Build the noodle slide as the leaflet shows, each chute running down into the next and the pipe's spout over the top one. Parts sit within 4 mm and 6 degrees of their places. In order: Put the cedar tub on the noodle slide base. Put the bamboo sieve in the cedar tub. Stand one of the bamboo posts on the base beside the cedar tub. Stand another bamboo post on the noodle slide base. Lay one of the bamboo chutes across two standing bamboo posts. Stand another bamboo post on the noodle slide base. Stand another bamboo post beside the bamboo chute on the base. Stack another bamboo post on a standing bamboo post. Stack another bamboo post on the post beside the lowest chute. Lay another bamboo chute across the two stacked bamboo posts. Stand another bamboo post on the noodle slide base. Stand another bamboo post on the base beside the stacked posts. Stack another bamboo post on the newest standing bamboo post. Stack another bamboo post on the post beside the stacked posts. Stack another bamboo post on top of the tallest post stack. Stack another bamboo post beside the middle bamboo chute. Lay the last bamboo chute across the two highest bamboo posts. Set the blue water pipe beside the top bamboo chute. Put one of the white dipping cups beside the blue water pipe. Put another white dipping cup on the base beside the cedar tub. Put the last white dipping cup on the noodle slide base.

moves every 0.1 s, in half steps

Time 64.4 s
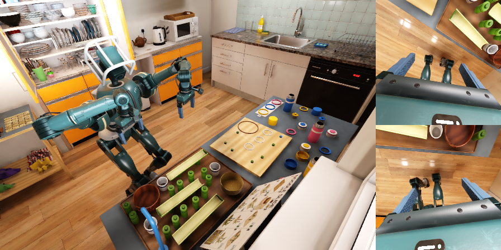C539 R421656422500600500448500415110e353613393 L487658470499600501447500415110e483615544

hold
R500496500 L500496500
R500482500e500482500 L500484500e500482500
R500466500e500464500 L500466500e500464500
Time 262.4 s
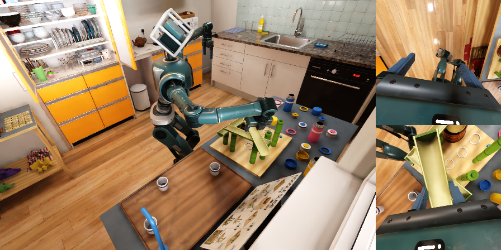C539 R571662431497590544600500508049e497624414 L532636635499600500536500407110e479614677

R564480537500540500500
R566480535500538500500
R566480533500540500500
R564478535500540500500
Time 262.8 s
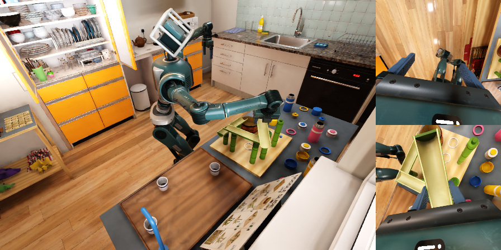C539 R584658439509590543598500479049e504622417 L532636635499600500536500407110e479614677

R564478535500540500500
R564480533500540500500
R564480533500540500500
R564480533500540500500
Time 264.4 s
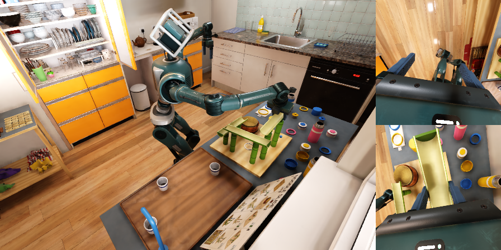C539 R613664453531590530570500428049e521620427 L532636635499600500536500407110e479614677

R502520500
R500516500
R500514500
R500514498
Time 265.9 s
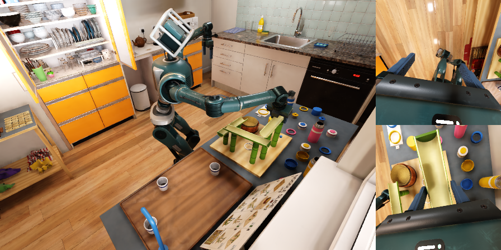C539 R613668453531590530570500428061e521622427 L532636635499600500536500407110e479614677

hold
R500492500
R500472500
R496446500502498500500
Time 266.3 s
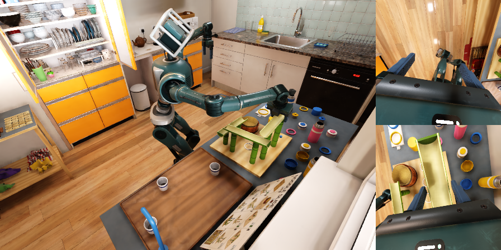C539 R613664453531590530570500429061e521621427 L532636635499600500536500407110e479614677

R488426498502494498500
R472422496502488498500
R448436493504478496500
R428462487504468496500
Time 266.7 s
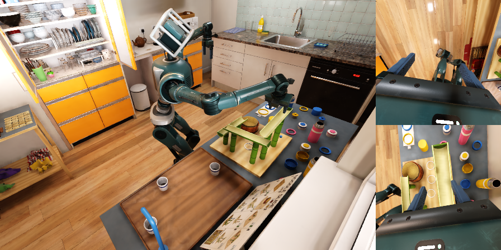C539 R605650452529589536578500437061e517617425 L532636635499600500536500407110e479614677

R416488483506464496500
R412504481506462496500
R410512481508460496500
R410512479508460496500
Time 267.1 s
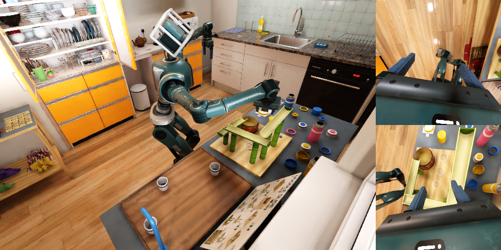C539 R587650448520586547592500461061e505621417 L532636635499600500536500407110e479614677

R410512475508460498500
R410512473508460498500
R412512471508460498500
R412512467506460498500
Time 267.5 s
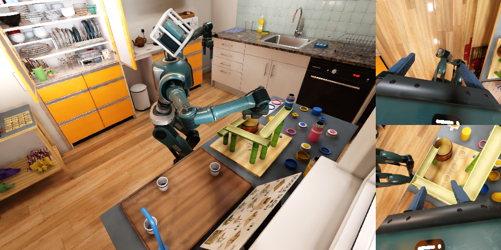C539 R570652443509583555599499485061e492625412 L532636635499600500536500407110e479614677

R414512465506460498500
R416512463504460496500
R422512463500462490500
R426512461494464484500
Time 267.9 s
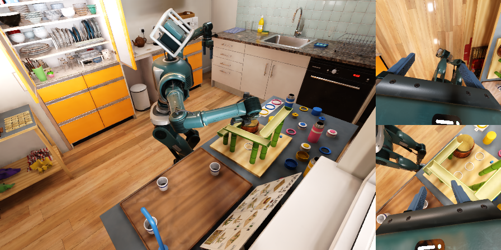C539 R553654436496582558599495513061e482627410 L532636635499600500536500407110e479614677

R430514459490466482500
R435514457488466484500
R437512455486466486500
R437512453482468486500e452516501 Le500500500
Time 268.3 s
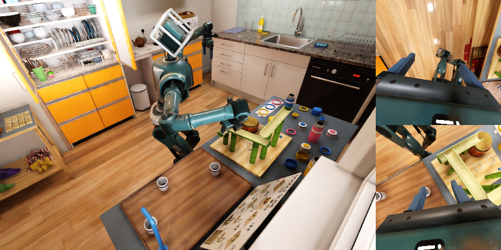C539 R537657425493587548590485541061e470629409 L532636635499600500536500407110e479614677

R437514451480468488500
R437514447478468490500
R437514445476468494500
R439514443476468496470e450490507 Le500500500
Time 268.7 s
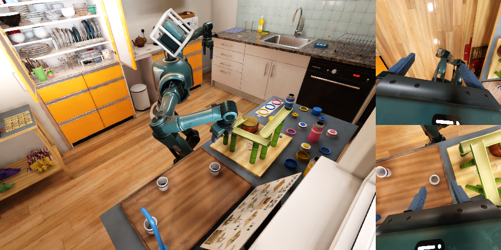C539 R525660416490594534579487560061e460632410 L532636635499600500536500407110e479614677

R439512441474470500500e450480507
R439512437474470504500e454478507
R439512435474470506500e456476511 Le498498500
R439512433474472510500e458466513
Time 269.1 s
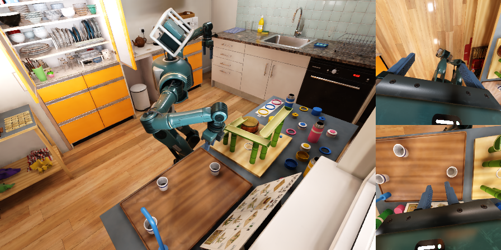C539 R511663401482598511561503579031e450627412 L532636635499600500536500407110e479614677

R439510431476472516500e466456514
R441510431478474520500e472454514
R443510429480474522500e484452512
R445508429484474526500e492446512
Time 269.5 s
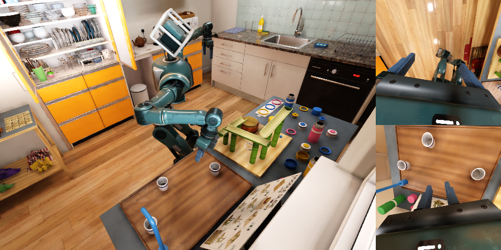C539 R498665386468594491543523587031e445618415 L532636635499600500536500407110e479614677

R447508429488474528500e508444508
R451508433492476530500e516450506
R453506435494478532500e526452504
R455506437498478532500e532458502
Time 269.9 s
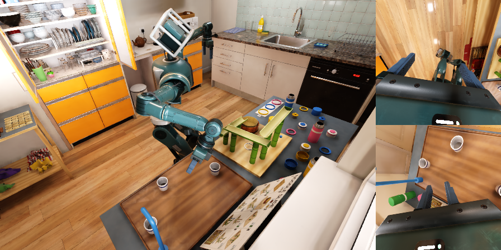C539 R488666372450584479521535591031e448607416 L532636635499600500536500407110e479614677

R459506437502478532500e532480496
R461504440504476532500
R463506440506476532500
R465504440506476532500
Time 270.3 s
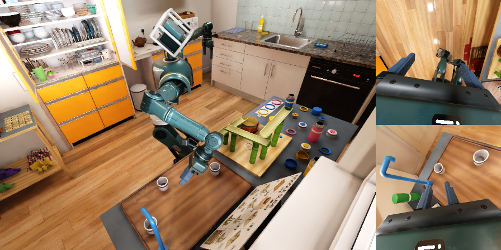C539 R479667359436571472497533594031e454605415 L532636635499600500536500407110e479614677

R467504440508476530500
R469504440508474528500
R469506438510474528500
R471506436512474528500
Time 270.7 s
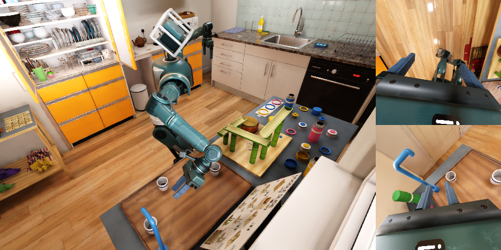C539 R472668346427559464473524593031e460607413 L532636635499600500536500407110e479614677

R473506434512472526500
R473506432512470524500
R473506432514470522500
R477510432514470518500
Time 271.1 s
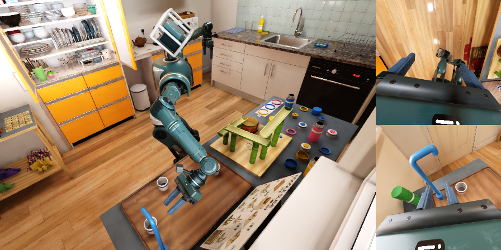C539 R467669334426551456454510588031e464611411 L532636635499600500536500407110e479614677

R479514430512468516500
R481524436508472512500
R487538454502480506500
R494542474500488502500
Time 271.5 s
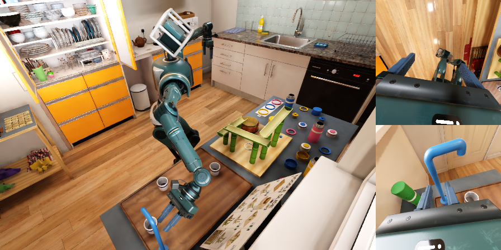C539 R463675320431547445437500578031e468616410 L532636635499600500536500407110e479614677

R500526490500494500500
hold
hold
R500500500
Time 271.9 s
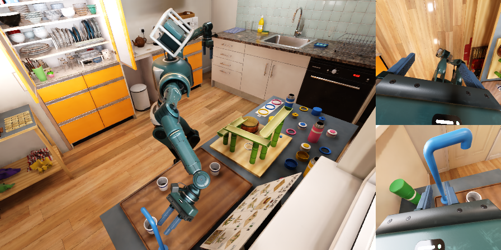C539 R463677320432547444436500577031e468618410 L532636635499600500536500407110e479614677

R496504496
R486510488500498500500
R476518480500496500500
R466524474
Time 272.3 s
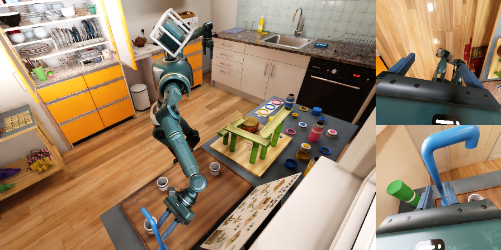C539 R460680317433547442435500576031e469619410 L532636635499600500536500407110e479614677

R466524474
R478516482
R492506490
hold
